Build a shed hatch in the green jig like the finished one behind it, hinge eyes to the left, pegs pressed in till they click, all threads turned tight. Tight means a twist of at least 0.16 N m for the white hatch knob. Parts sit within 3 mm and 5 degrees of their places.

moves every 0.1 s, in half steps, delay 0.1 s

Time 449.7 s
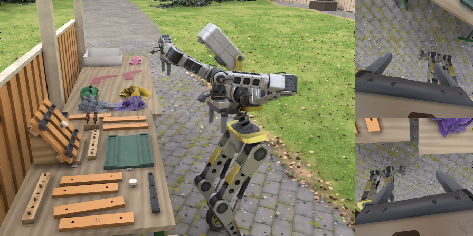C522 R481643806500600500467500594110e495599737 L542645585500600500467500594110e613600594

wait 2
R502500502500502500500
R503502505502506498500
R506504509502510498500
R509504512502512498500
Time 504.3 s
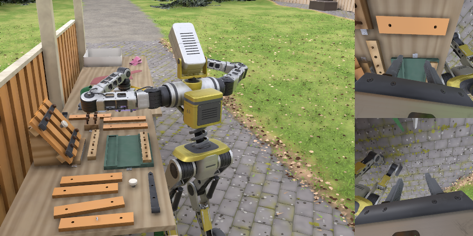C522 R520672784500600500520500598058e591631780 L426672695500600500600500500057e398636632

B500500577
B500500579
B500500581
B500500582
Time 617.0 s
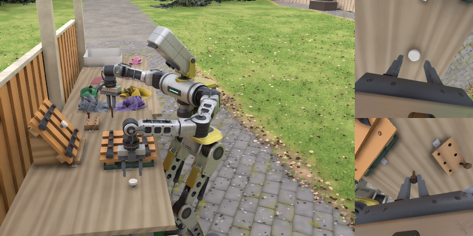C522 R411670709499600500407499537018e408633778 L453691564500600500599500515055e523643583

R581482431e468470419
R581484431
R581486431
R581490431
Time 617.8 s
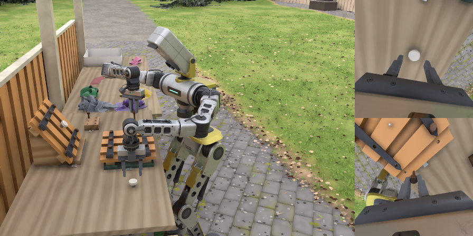C522 R447666678500600500407500537018e402622733 L454691564500600500599500515055e523643583

R555518453e517490429
R536524469
R519522484
hold
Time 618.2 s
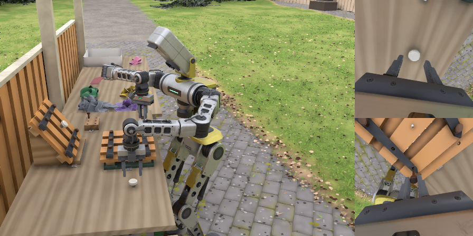C522 R456670670500600500407500537018e405621721 L453691564500600500599500515055e523643583

R502502498
R500500500
hold
R498506500
R496516499498500502500
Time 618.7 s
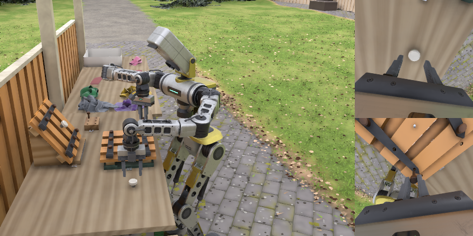C522 R456671670500600500407500537018e405622721 L454691564500600500599500515055e523643583

R496524499497500503500
R498530500
R500536500
R502542502
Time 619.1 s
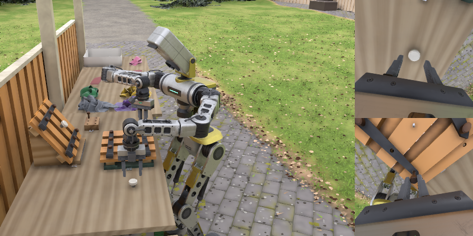C522 R455678670499600498407500537018e404625721 L454691564500600500599500515055e523643583

R502542502
R502542502
R500544500
R500540500
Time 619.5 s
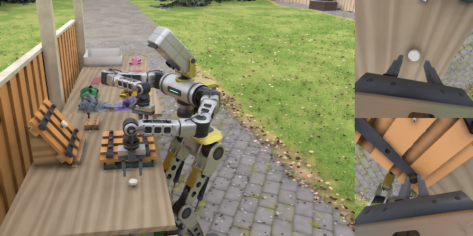C522 R456685670499600498407500537018e403630720 L454691564500600500599500515055e523643583

R500528500
hold
R498512502
R498508502
R498504500
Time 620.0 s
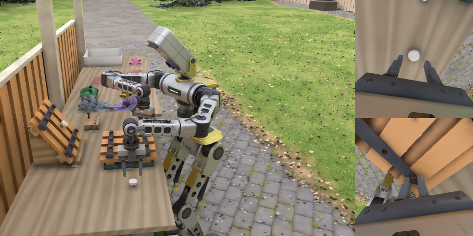C522 R456687670499600498407500537018e403631720 L454691564500600500599500515055e523643583

hold
hold
R500500500500500500500
hold
hold
hold
R500500500500500500516
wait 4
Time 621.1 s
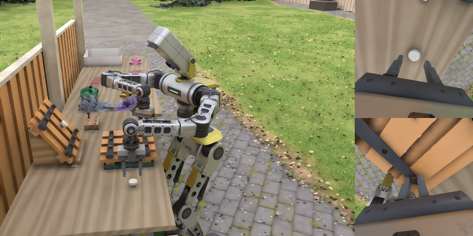C522 R456687670499600498407500537018e403631720 L453691564500600500599500515055e523643583

hold
hold
hold
R498494500
R498474502502500502500
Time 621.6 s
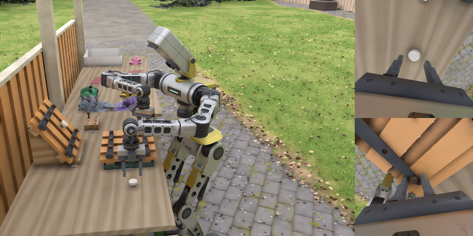C522 R455687670499600498407500537034e403630721 L453691564500600500599500515055e523643583

R488462509
R459464529
R433474550
R422486556
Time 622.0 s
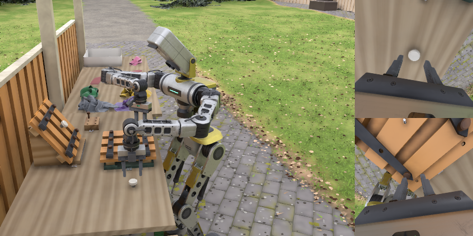C522 R449680674498600498407499537034e402628726 L454691564500600500599500515055e523643583

R421494559
R419496559502500500500
R419496559
R419496559
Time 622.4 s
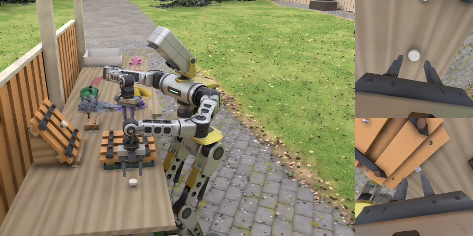C522 R429678689499600499407499537034e401631756 L453691564500600500599500515055e523643583

R419496559500500500500
R419494559e527504584
R419494559
R419494559502500500500
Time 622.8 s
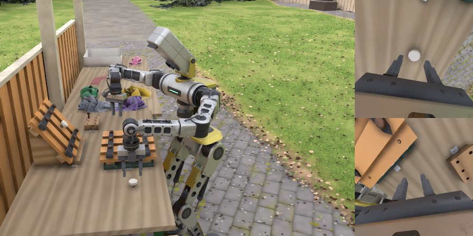C522 R411677703499600499407500537034e407633775 L454691564500600500599500515055e523643583

R419496559
R418496557
R418496557
R419496559
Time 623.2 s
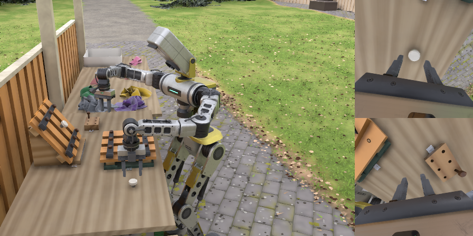C522 R393676716500600499407500537034e412635785 L454691564500600500599500515055e523643583

R421498559
R419500559
R422504556
R429512550
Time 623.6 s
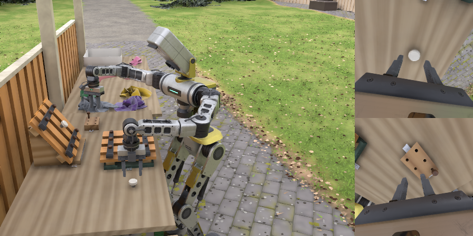C522 R377676728500600499407500537034e414635788 L454691564500600500599500515055e523643583

R442518542
R459522529
R475520518502500500500
R487512507
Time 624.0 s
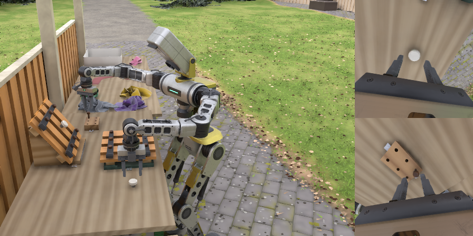C522 R366680736500600500407500537034e415636788 L453691564500600500599500515055e523643583

hold
hold
hold
hold
R502516500
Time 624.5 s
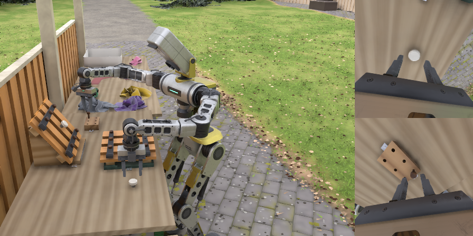C522 R365681736500600500407500537034e414637788 L454691564500600500599500515055e523643583

R502530502
R500532502
R500526500
R500516500
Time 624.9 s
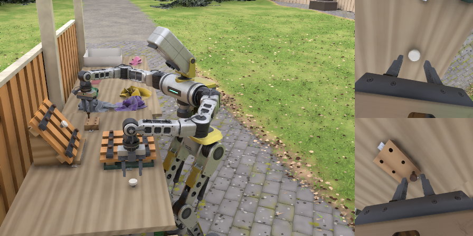C522 R366687736500600500407500537034e415638789 L453691564500600500599500515055e523643583

R500508500
hold
hold
R502500500500500500466
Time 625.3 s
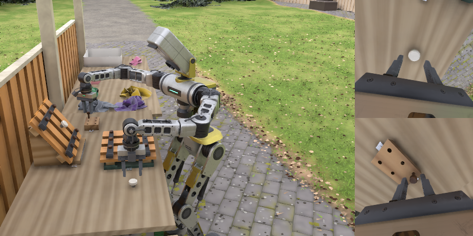C522 R366688737500600500407500537034e415638789 L453691564500600500599500515055e523643583

hold
R500500500
hold
R500496500
R500476500e500488500 Le502500500
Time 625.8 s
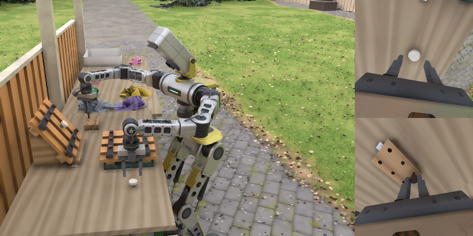C522 R366688737500600500407500537018e415638789 L453691564500600500599500515055e523643583

R503456495
R523448476
R547450455
R567464440500500500500
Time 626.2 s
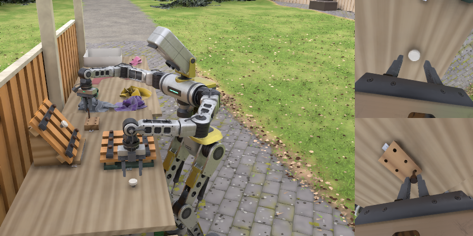C522 R369679733500600500407500537018e414635788 L453691564500600500599500515055e523643583

R575480430
R576486428
R578486427
R578486427e476486458
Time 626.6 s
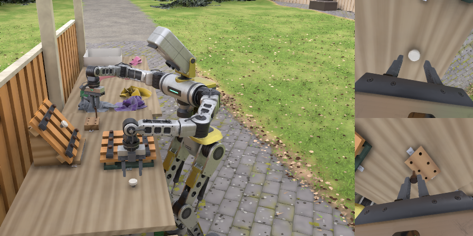C522 R386674718500600500407499537018e410634782 L453691564500600500599500515055e523643583

R578486425e475482452
R578486425e475480442
R578488427
R578486427
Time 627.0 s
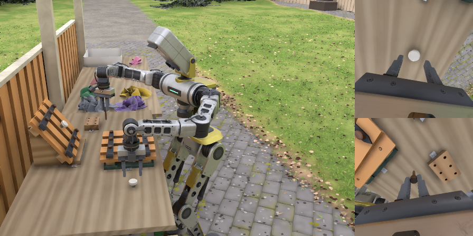C522 R403671701500600500407499537018e405630769 L454691564500600500599500515055e523643583

R578486427
R578486425
R576486426
R576486428
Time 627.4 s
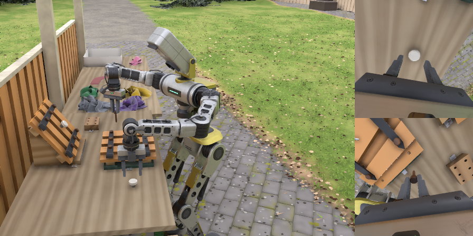C522 R420668684500600500407500537018e401626750 L453691564500600500599500515055e523643583

R578488427
R578494427e513472401
R578498425
R578500425
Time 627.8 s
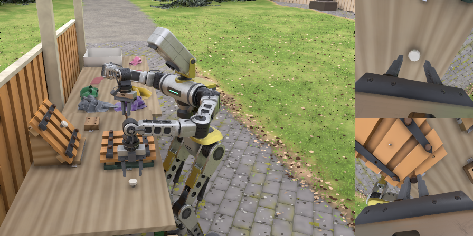C522 R435666670500600500407500537018e402622733 L453691564500600500599500515055e523643583

R576502428
R569506433
R561514443
R544522459
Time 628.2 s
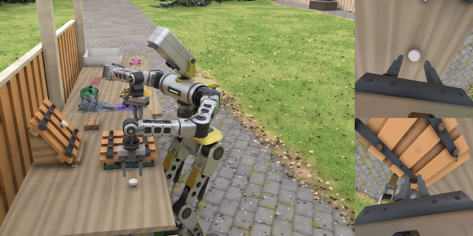C522 R454667653500600500407500537018e411619708 L454691564500600500599500515055e523643583

R527526476
R512516489
hold
R498500500
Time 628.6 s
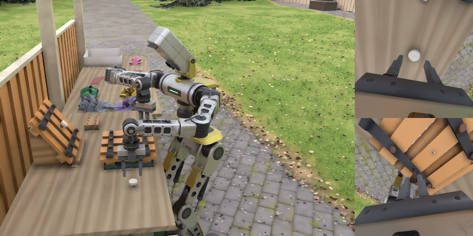C522 R459671648500600500407500537018e413621704 L453691564500600500599500515055e523643583

hold
hold
R500500500
R500506500
R498516500498500502500
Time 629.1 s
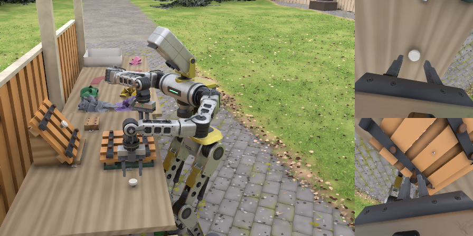C522 R459671648500600500407500537018e413621704 L453691564500600500599500515055e523643583

R498524500
R498530498
R500536498
R500540500e498514498
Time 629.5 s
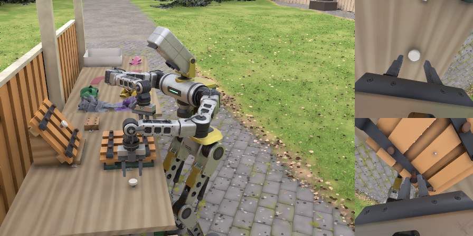C522 R458677648499600499407499537018e412625703 L454691564500600500599500515055e523643583

R500542502e496514501
R500542502
R498544500
R498540500
